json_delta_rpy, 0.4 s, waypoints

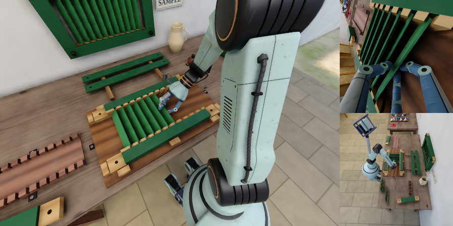R 341 -21 23, 8 75 -66, -8 -66 -75, 17, tips 0 -19 146, 12 9 145, -13 9 145. Base. Head -37 56. Camera 34 168 517, 45 -33 -83, -60 -80 0

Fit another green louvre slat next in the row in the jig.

{"arm": {"position": {"x": -13.6, "y": -40.2, "z": 38.1}, "rotation": {"roll": -2.8, "pitch": -3.6, "yaw": 2.6}, "grip": 0.17, "thumb": {"thumb_x": 0.0, "thumb_y": -1.8, "thumb_z": 0.0}, "index": {"index_x": 5.0, "index_y": 1.0, "index_z": 2.0}, "middle": {"middle_x": -4.6, "middle_y": 1.4, "middle_z": 1.5}}, "base": {"forward": 0.0, "left": -0.2, "turn_left": 0.0}, "head": {"pan": 0.1, "tilt": 0.0}}
